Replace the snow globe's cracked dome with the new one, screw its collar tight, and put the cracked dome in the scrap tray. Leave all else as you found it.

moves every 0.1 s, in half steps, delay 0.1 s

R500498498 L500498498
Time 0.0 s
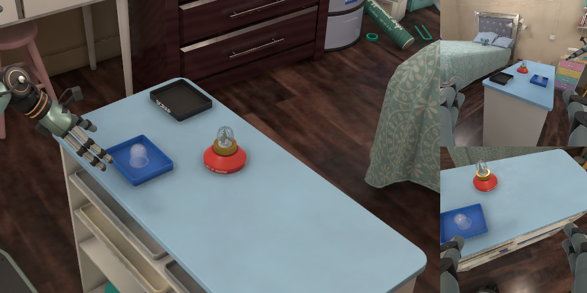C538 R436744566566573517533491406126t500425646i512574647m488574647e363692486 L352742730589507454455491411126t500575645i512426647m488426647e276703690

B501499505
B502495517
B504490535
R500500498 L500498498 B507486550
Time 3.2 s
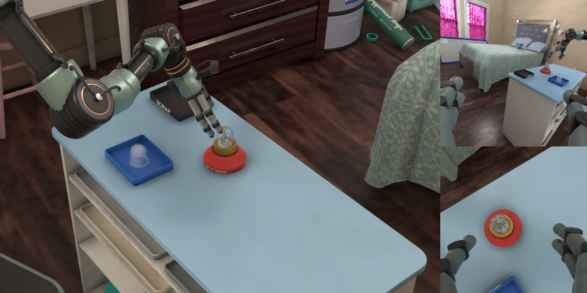C538 R500757612542591500503499400099t500441647i512558647m488558647e439701541 L311742730599507490490491401126t500575645i512426647m488426647e254703665

R539518513509550540500t500506499i500492499m500492499
R527514520511550543500t500506500i500496500m500496500
R516508523513548543500t500499500i500496500m500496500
R505502522510536535500t500509500i500489500m500489500
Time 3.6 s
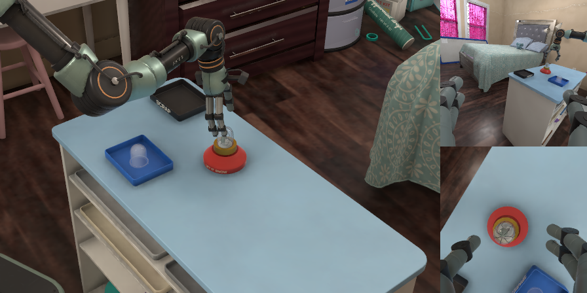C538 R505761617512599497468501405086t500448646i512551647m488551647e445699558 L311742730599507490490491401126t500575645i512426647m488426647e254703665

R501496516508524526500t500501500i500499500m500499500
R499494508503514514500t500505500i500496500m500496500
Rt500498500i500504500m500504500
Ri500503500m500503500
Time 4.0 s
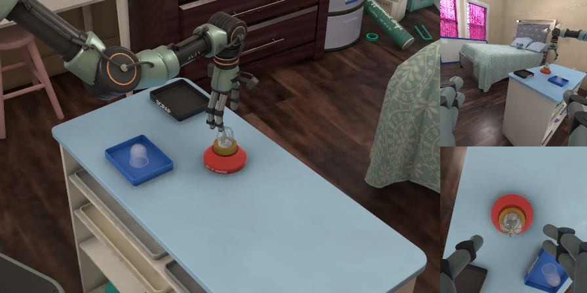C538 R505761619499600500457499410078t500451646i512546647m488546647e448697564 L311742730599507490490491401126t500575645i512426647m488426647e254703665

hold
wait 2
R500498496
hold
hold
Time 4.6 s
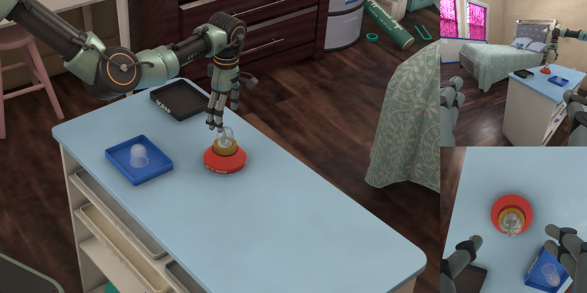C538 R505761619500600500457499410082t500450646i512549647m488549647e448697564 L311742730599507490490491401126t500575645i512426647m488426647e254703665

hold
R498506500502504500500
R498514500502508500500t500501500
R498526502500514500500t500506500i500497500m500497500
R500536504500516498500t500504500
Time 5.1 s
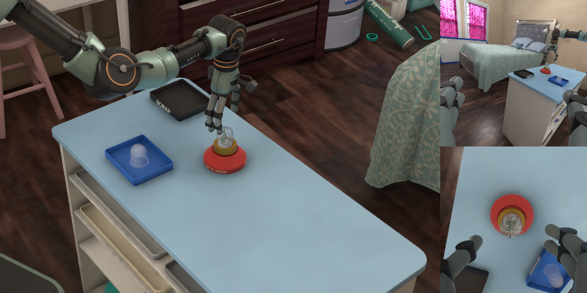C538 R505763619500600500453500412082t500450646i512549647m488549647e447698564 L311742730599507490490491401126t500575645i512426647m488426647e254703665

R498546504500514498500t500504500i500495500m500495500
R498552502500510500500t500504500i500496500m500496500
R500552500t500500499
R500550500t500505500i500494500m500494500
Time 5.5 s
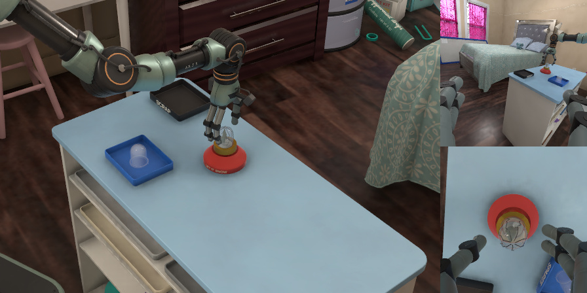C538 R505773620500600500445500416072t500456646i512544647m488544647e445700569 L311742730599507490490491401126t500575645i512426647m488426647e254703665

R500542498t500511500i500488500m500488500
R498534500i500488500m500488500
R498522498t500503500i500497500m500497500
R498512498t500510498i500492499m500492499
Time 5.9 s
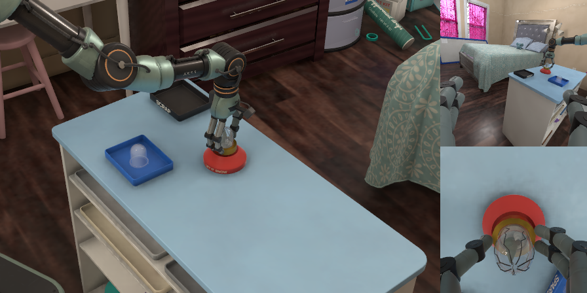C538 R505782620500600500445500416054t500464646i512535647m488534647e444700575 L311742730599507490490491401126t500575645i512426647m488426647e254703665

Rt500519495i500487497m500487497
R500502498t500523493i500483496m500483496
Rt500522494
Ri500483496m500483496
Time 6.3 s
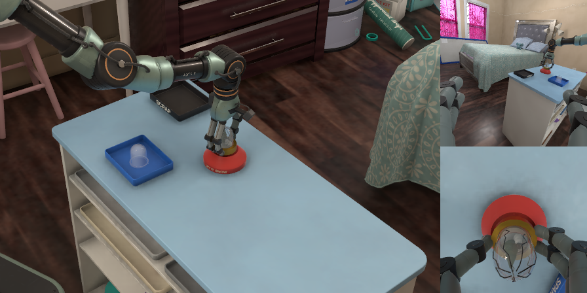C538 R505783620500600500445500416050t500466645i512533646m488533646e444700575 L311742730599507490490491401126t500575645i512426647m488426647e254703665

R498500498500492500500t500521495i500483497m500483497
R498500498500454500500m500484497
R498502498500412500500t500520495
R498504498500390500500i500484497
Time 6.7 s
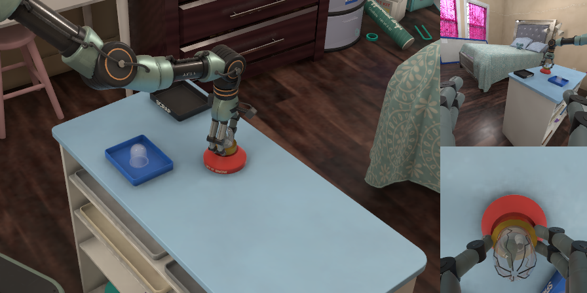C538 R505783620500600500474500404050t500466645i512533646m488533646e444700575 L311742730599507490490491401126t500575645i512426647m488426647e254703665

R500504498500382500500
R500504498500384500500
R500504498502382500500
R500504498502384500500
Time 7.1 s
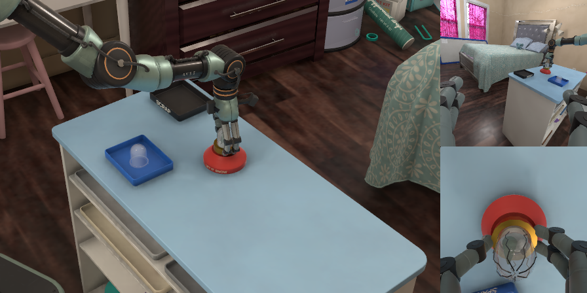C538 R505783620500600500545500411050t500466645i512533646m488533646e444700576 L311742730599507490490491401126t500575645i512426647m488426647e254703665

R500504498500382500500
R500504498500380500500
R500504498500382500500
R500504500500384500500
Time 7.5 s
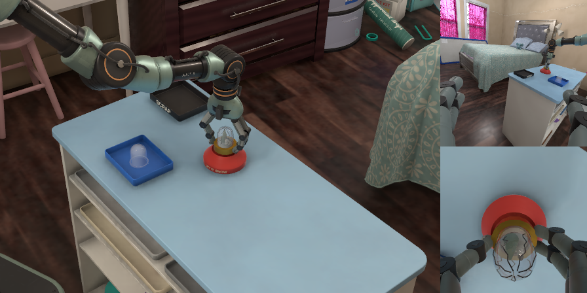C538 R505783620500600500599500483050t500466645i512533646m488533646e444700575 L311742730599507490490491401126t500575645i512426647m488426647e254703665

R500504500500382500500
R500502500500384500500
R500502500500382500500
R500502500500380500500
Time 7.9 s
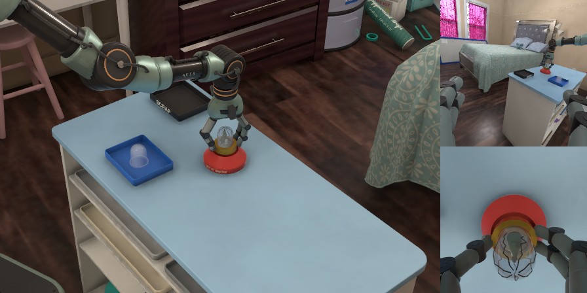C538 R505783620501600500584500554050t500466645i512533646m488533646e444700575 L311742730599507490490491401126t500575645i512426647m488426647e254703665

R498502500500384500500
R498502500500382500500
R498502500500382500500
R498502500500384500500
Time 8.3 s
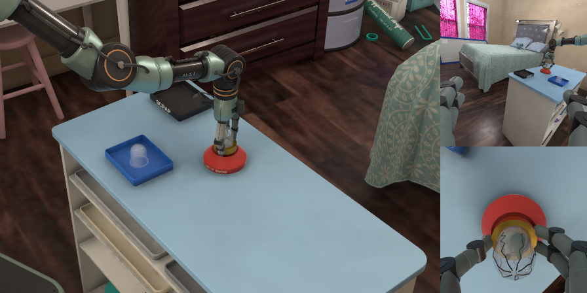C538 R505783620501600500505500600050t500466645i512533646m488533646e444700574 L311742730599507490490491401126t500575645i512426647m488426647e254703665

R498502500500384500500
R498502500500382500500
R496502500498380500500
R496502500498384500500
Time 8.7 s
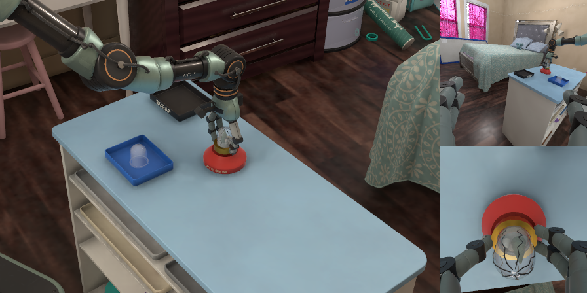C538 R505782620501600501437500578050t500466645i512533646m488533646e444700574 L311742730599507490490491401126t500575645i512426647m488426647e254703665

R496502500500386500500t500515497i500488498m500488498
R496502500500382500500t500505499i500496499m500496499
R498502498500388500500t500499500i500501500m500501500
R498502498500430500500t500498500i500502500m500502500
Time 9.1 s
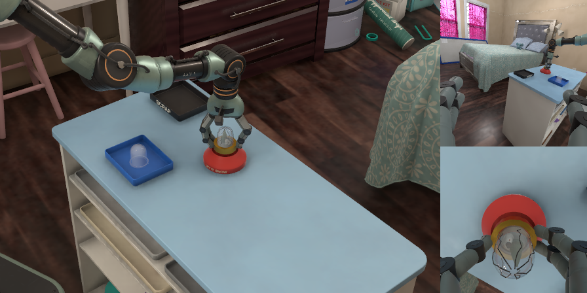C538 R505782620500600500400500497053t500464645i512534646m488533646e444700575 L311742730599507490490491401126t500575645i512426647m488426647e254703665

R498502498500474500500t500498500i500504500m500504500
R498500500500494500500t500497500i500505500m500504500
Rt500495500i500506500m500506500
Rt500495500
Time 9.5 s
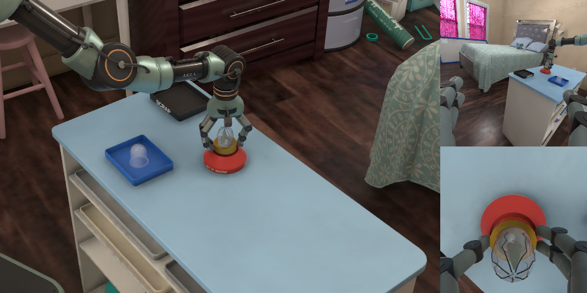C538 R505783620500600500401500485059t500461645i512538646m488537646e444700575 L311742730599507490490491401126t500575645i512426647m488426647e254703665

Rt500497500
hold
R500498498500526500500
R500498498500570500500
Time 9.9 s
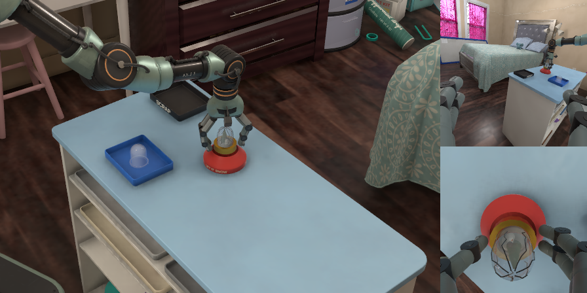C538 R505783620500600500400500491066t500457645i512541646m488541646e444700575 L311742730599507490490491401126t500575645i512426647m488426647e254703665

R500498498500602500500
R498498498500614500500
R498498498500614500500
R498498498500614500500
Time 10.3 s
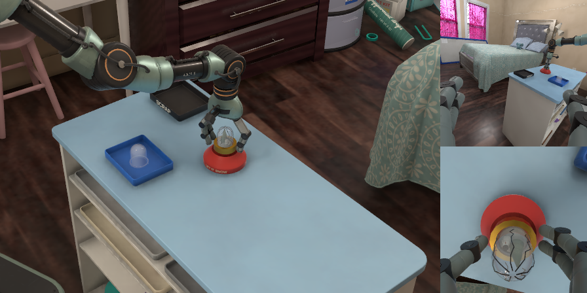C538 R505783620500600500423500563066t500457645i512541646m488541646e444700575 L311742730599507490490491401126t500575645i512426647m488426647e254703665

R500496498502616500500
R500496498502616500500
R500498498500616500500
R498498498500616500500
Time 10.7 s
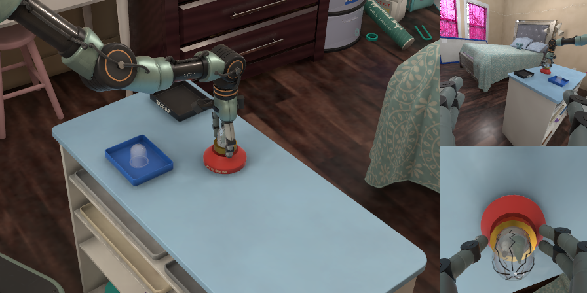C538 R505783620500600500485500599066t500457645i512541646m488541646e444700574 L311742730599507490490491401126t500575645i512426647m488426647e254703665

R498498500500616500500
R498498498500616500500
R498498498502616500500
R500498498502618500500
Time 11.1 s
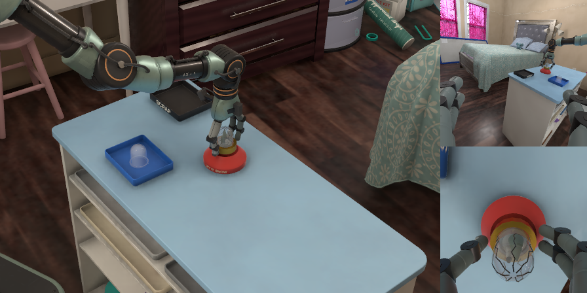C538 R505783620500600500572500570066t500457645i512541646m488541646e444700575 L311742730599507490490491401126t500575645i512426647m488426647e254703665

R500498498500614500500
R498498498500616500500
R498498498500616500500
R500498498502614500500
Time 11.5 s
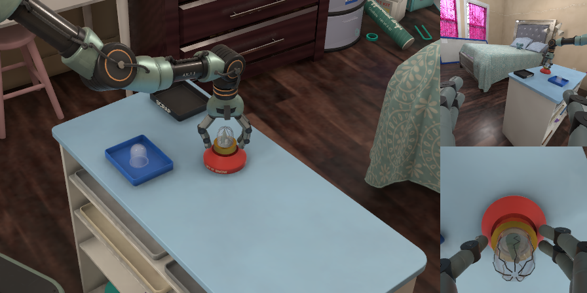C538 R505783620500600500600500494066t500457645i512541646m488541646e444700575 L311742730599507490490491401126t500575645i512426647m488426647e254703665

R500496498502616500500
R498496498500616500500
R498498498500614500500
R498500500500614500500
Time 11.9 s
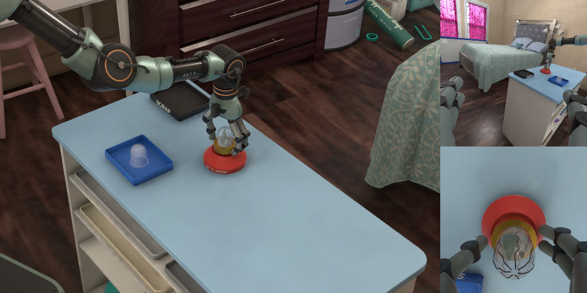C538 R505782620500600500563500422066t500457645i512541646m488541646e444700575 L311742730599507490490491401126t500575645i512426647m488426647e254703665

R500498498500618500500
R500498498502616500500
R500496498502614500500t500509500i500495500m500495500
R498498498500614500500t500511500
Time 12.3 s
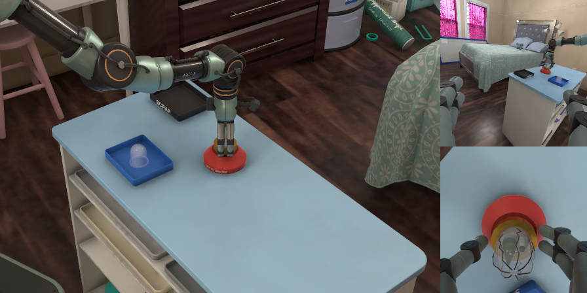C538 R505783620500600501483501401064t500459645i512540646m488540646e444700574 L311742730599507490490491401126t500575645i512426647m488426647e254703665

R498498498500590500500t500505500i500495500m500495500
R498498498500548500500t500499500i500495500m500495500
Ri500495500m500495500
Ri500495500
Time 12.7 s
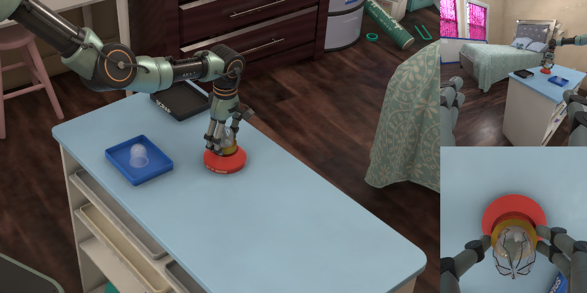C538 R505782620500600500445500417055t500463645i512535646m488535646e444700574 L311742730599507490490491401126t500575645i512426647m488426647e254703665

Rt500509499m500496500
R500500500500474500500t500518497i500491499m500491499
R500500500500430500500t500525494i500485497m500485497
R498502498500396500500
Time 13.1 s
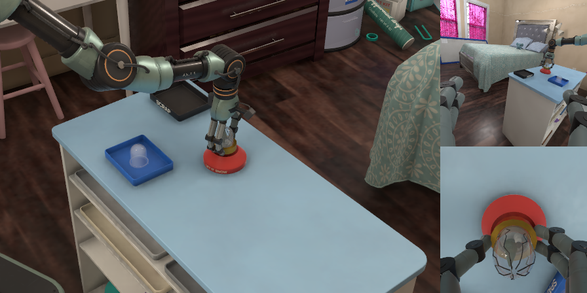C538 R505783620500600500466500406051t500465645i512534647m488534646e444700575 L311742730599507490490491401126t500575645i512426647m488426647e254703665

R498502498500388500500t500523494i500482496m500482496
R500502498500386500500t500522494m500483496
R500502498500382500500t500521495
R500502498500382500500i500483497m500484497
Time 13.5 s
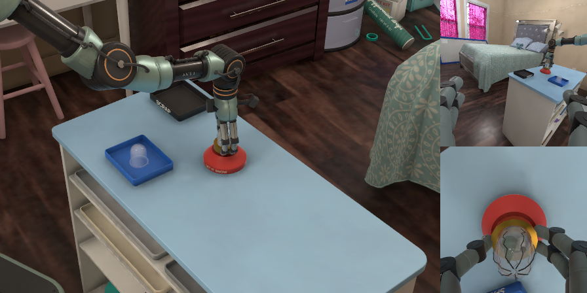C538 R505783620500600500536500407051t500466645i512534646m488533646e444700575 L311742730599507490490491401126t500575645i512426647m488426647e254703665

R500502498500386500500t500520495i500484497
R500502500500384500500
R500502500500382500500m500485497
R500502500500384500500
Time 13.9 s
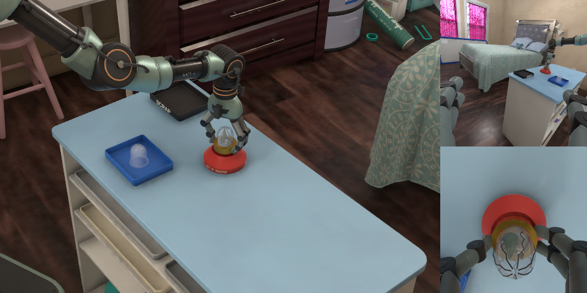C538 R505782620500600500596500474051t500466645i512534646m488533646e444700575 L311742730599507490490491401126t500575645i512426647m488426647e254703665

R500502500502384500500
R500502502502384500500
R498500502500382500500
R498500502500382500500
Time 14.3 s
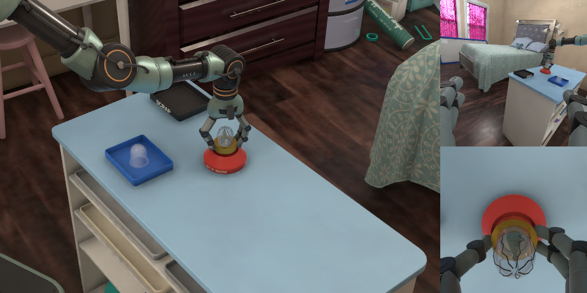C538 R505782620501600500584499554051t500466645i512534646m488533646e444700574 L311742730599507490490491401126t500575645i512426647m488426647e254703665

R498502502500384500500
R498500502500386500500
R496500502500384500500
R496500502500382500500
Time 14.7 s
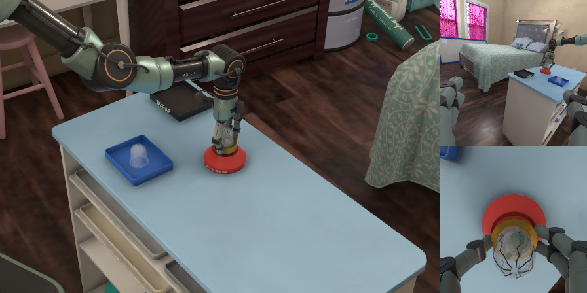C538 R505782620501600500516500599051t500466645i512534646m488533646e444700574 L311742730599507490490491401126t500575645i512426647m488426647e254703665

R496500502500384500500
R496500500500384500500
R496500500500386500500
R496500500500382500500
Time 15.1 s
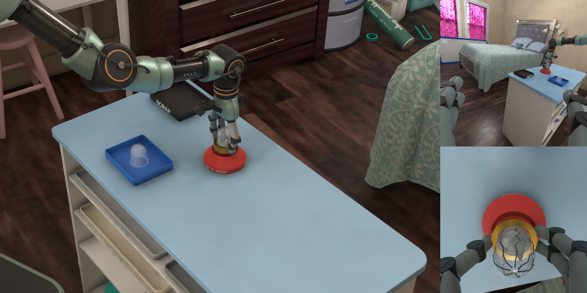C538 R506782620501600501437500578051t500466645i512534646m488533646e444700574 L311742730599507490490491401126t500575645i512426647m488426647e254703665

R496500500498384500500
R496500498498386500500t500510498i500492499m500492499
R496500498500384500500t500500499i500499500m500499500
R496500498500410500500t500499500i500502500m500502500
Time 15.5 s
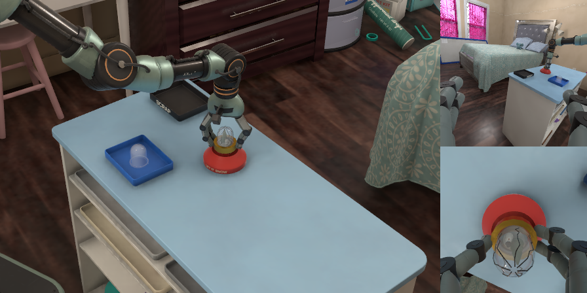C538 R505782620500600500401500516052t500465645i512534646m488533646e444700575 L311742730599507490490491401126t500575645i512426647m488426647e254703665

R498500498500454500500t500498500i500503500m500503500
Rt500498500i500504500m500504500
Rt500495500i500506500m500506500
Rt500495500m500506500
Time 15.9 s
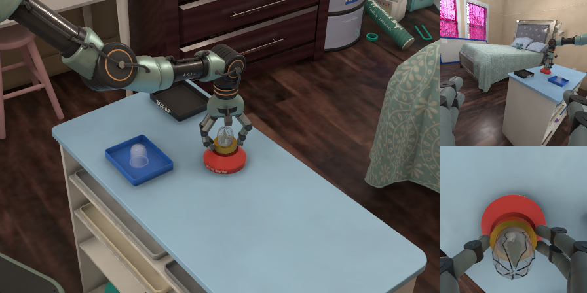C538 R505782620500600500401500485058t500462645i512537646m488536646e444700575 L311742730599507490490491401126t500575645i512426647m488426647e254703665

hold
hold
R498496498
hold
hold
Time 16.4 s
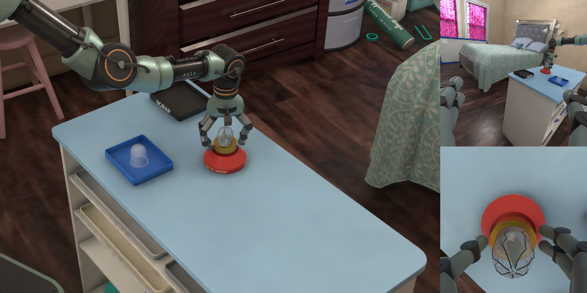C538 R505782620500600500401500485067t500457645i512541646m488541646e444700574 L311742730599507490490491401126t500575645i512426647m488426647e254703665

hold
R500498498500546500500
R500498498500592500500
R500498498500616500500
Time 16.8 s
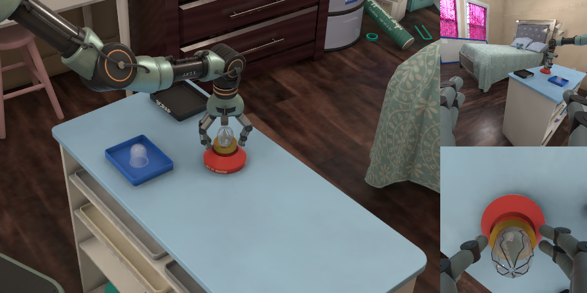C538 R505782620500600500402500517067t500457645i512541646m488541646e444700574 L311742730599507490490491401126t500575645i512426647m488426647e254703665

R498498498500614500500
R498498500500616500500
R498498500500616500500
R500498498502616500500
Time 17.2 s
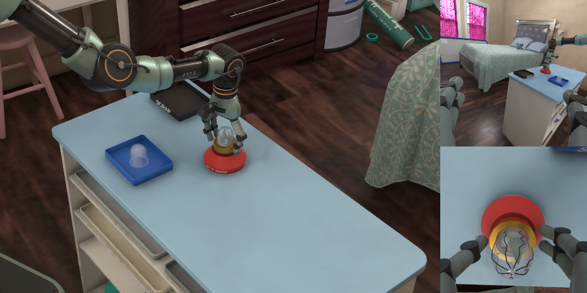C538 R505782620500600500438500578067t500457645i512541646m488541646e444700574 L311742730599507490490491401126t500575645i512426647m488426647e254703665

R500498498502616500500
R500498498500618500500
R498498498500616500500
R498498498500614500500
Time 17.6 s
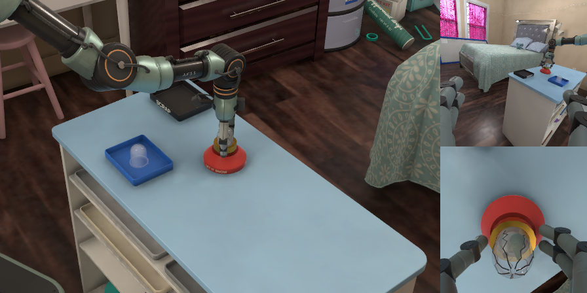C538 R505782620500600500516500599067t500457645i512541646m488541646e444700574 L311742730599507490490491401126t500575645i512426647m488426647e254703665

R498496498500618500500
R500496498502616500500
R500498498502616500500
R500498498500614500500
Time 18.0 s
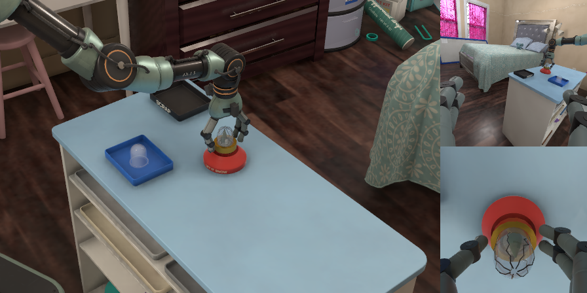C538 R505782620500600500585499553067t500457645i512541646m488541646e444700574 L311742730599507490490491401126t500575645i512426647m488426647e254703665

R498498498500616500500
R498498498500616500500
R498498498502614500500
R500498500502614500500
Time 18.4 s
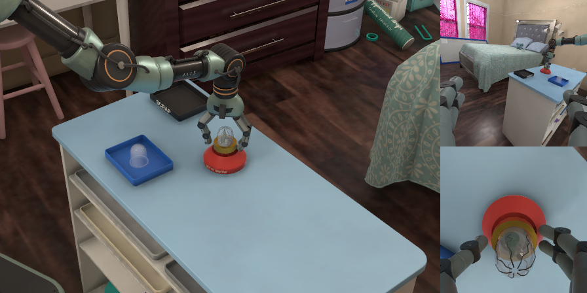C538 R505782620500600500596500473067t500457645i512541646m488541646e444700574 L311742730599507490490491401126t500575645i512426647m488426647e254703665

R500498498500616500500
R498498498500618500500
R498498498500618500500
R498498498500614500500
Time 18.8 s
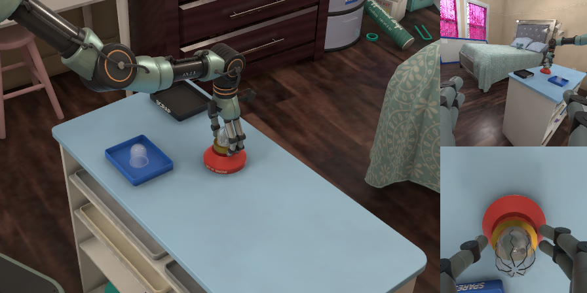C538 R505782620500600500545500411067t500457645i512541646m488541646e444700574 L311742730599507490490491401126t500575645i512426647m488426647e254703665

R500496498502616500500t500504500i500496500m500496500
R500498498502614500500t500507500i500494500m500494500
R500498498500608500500i500495500m500495500
R498498500500568500500t500502500
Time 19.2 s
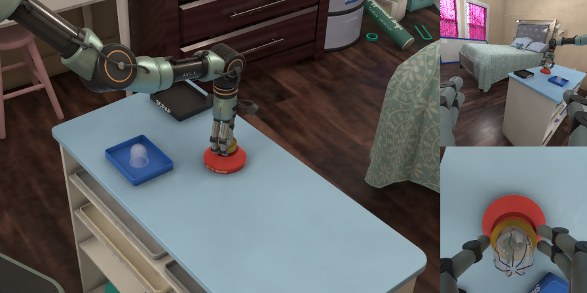C538 R505782620500600500464501407059t500462645i512537646m488538646e444700574 L311742730599507490490491401126t500575645i512426647m488426647e254703665

R498498500500526500500t500505500i500495500m500495500
Ri500495500
Rt500500501i500499500m500495500
R498498498500494500500t500508499i500494499m500495499
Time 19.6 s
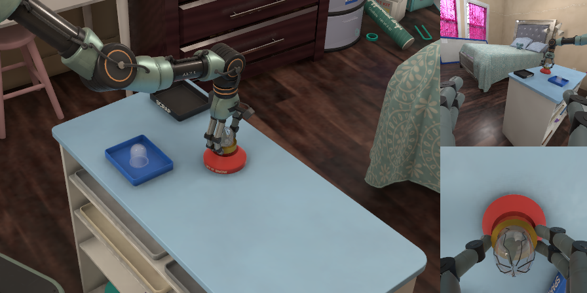C538 R505782620500600500445500416054t500464646i512535647m488534646e444700574 L311742730599507490490491401126t500575645i512426647m488426647e254703665

R500498498500458500500t500517496i500487497m500489498
R500498498500418500500t500523493i500483496m500485496
R500496498500398500500t500522494m500485497
R500496498500394500500t500522494i500482496m500484496
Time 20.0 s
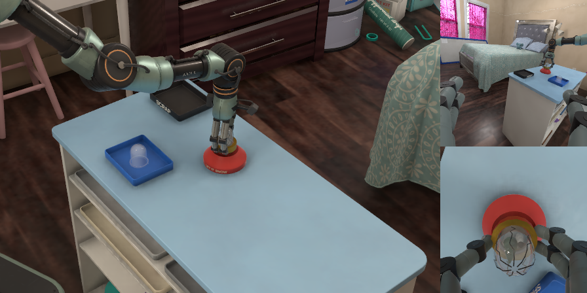C538 R505782620500600500481500402050t500466645i512534646m488533646e444700574 L311742730599507490490491401126t500575645i512426647m488426647e254703665

R500496498500392500500t500521495m500484497
R500496498500394500500i500483497
R500496498500392500500t500520495m500485497
R500496500502394500500
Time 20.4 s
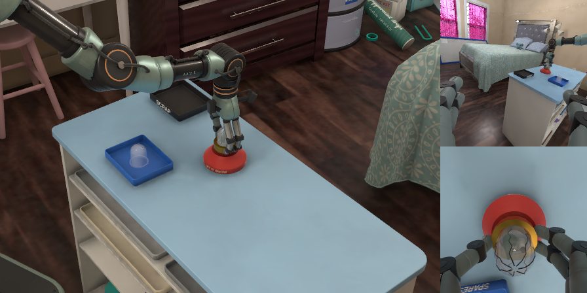C538 R505782620500600500563500422050t500466645i512534646m488533646e444700574 L311742730599507490490491401126t500575645i512426647m488426647e254703665

R500496500502392500500i500484497
R500496500500394498500t500519495m500486497
R500496500500392498500
R500496500500392500500
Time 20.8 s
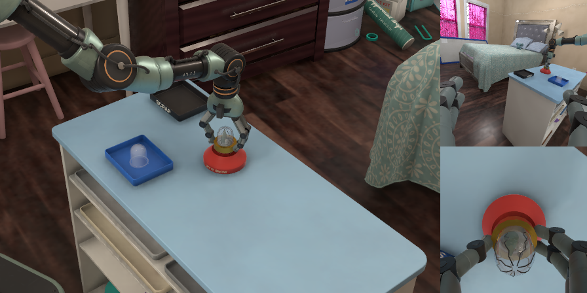C538 R505782620501600500599499489050t500466645i512534646m488533646e444700574 L311742730599507490490491401126t500575645i512426647m488426647e254703665

R500496500500392500500
R500496502500392500500
R498496502500392500500
R498496502500394500500
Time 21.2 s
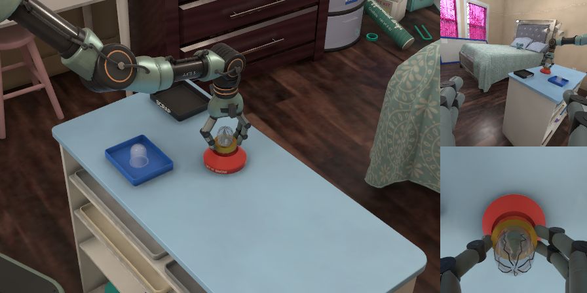C538 R505782620500600500579500561050t500466645i512534646m488533646e444700574 L311742730599507490490491401126t500575645i512426647m488426647e254703665

R498496502500392500500
R498496500500392500500
R496496500500392500500
R496496500500392500500
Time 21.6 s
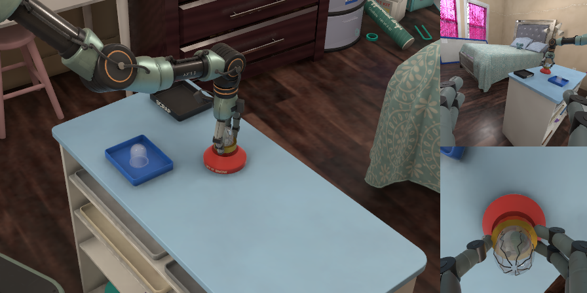C538 R505781620501600500513500599050t500466645i512534646m488533646e444700574 L311742730599507490490491401126t500575645i512426647m488426647e254703665

R496496500500394500500
R496496500500392500500
R496496500500394500500
R496496500500392500500
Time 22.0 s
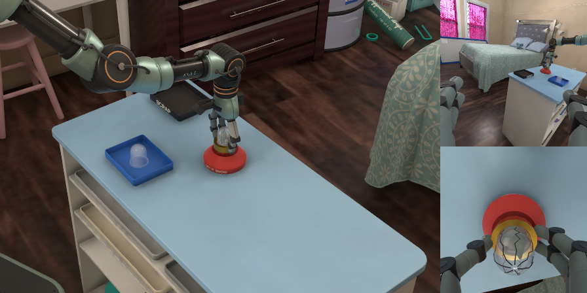C538 R506781620501600500448500586050t500466645i512534646m488533646e444700573 L311742730599507490490491401126t500575645i512426647m488426647e254703665

R496496498498392500500
R496496498498392500500
R496496498500394500500
R496494498500398500500
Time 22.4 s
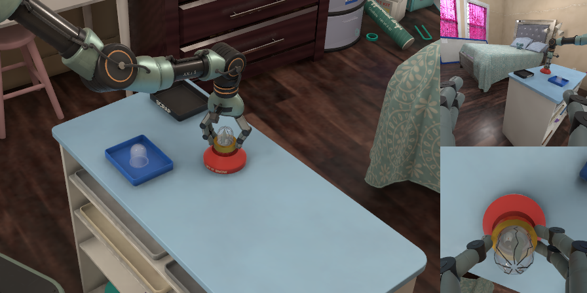C538 R505781620500600500401500515050t500466645i512534646m488533646e444700574 L311742730599507490490491401126t500575645i512426647m488426647e254703665

R498494498500400500500
R498496498500406500500
R498496498500440500500
hold
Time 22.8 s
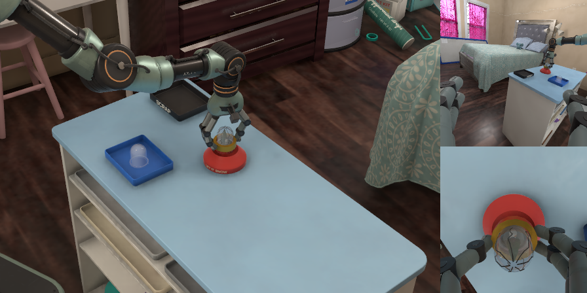C538 R505781620500600501409500457050t500466645i512534646m488533646e444700574 L311742730599507490490491401126t500575645i512426647m488426647e254703665

R500498498500496500500
hold
hold
R498486498
